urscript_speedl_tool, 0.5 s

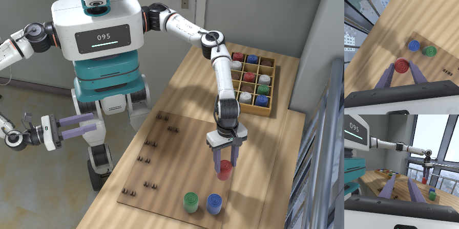R -292 895 800, 94 0 34, 34 0 -94, 44. L 189 995 679, 6 99 -13, -92 1 -38, 53. Base. Camera 1935, 0 73 68, 100 0 0

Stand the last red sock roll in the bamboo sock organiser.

speedl(in_tool([0.000, 0.000, 0.000, 0.00, 0.00, 0.00]), a=5) # right
rq_move(167) # right
speedl(in_tool([-0.160, -0.172, -0.041, 0.00, 0.00, -0.01]), a=5) # left
rq_move(156) # left
set_base([0.000, 0.000, 0.000])
